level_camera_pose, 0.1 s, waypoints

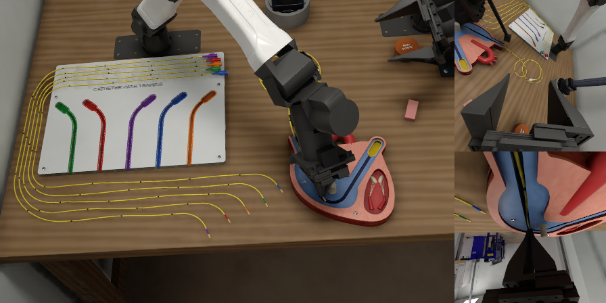R 71 940 470, 21 79 -58, 92 4 39, 1. L 205 808 704, -90 45 -2, -22 -40 89, 75. Camera 966, -9 85 51, 99 11 0
R518735367521579442592504539001 L551702426410545498478460589075

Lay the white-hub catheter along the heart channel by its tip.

R519734365532577445579510561000
